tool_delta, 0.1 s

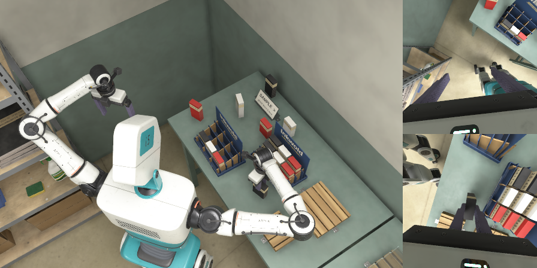R 134 1589 721, 1 100 0, 69 -1 72, 27. L -453 1304 929, 0 100 0, 94 0 -33, 128. Base. Camera 1716, -7 84 53, 100 8 0

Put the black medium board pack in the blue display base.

R543493478500500507473 L500500500 B500500500
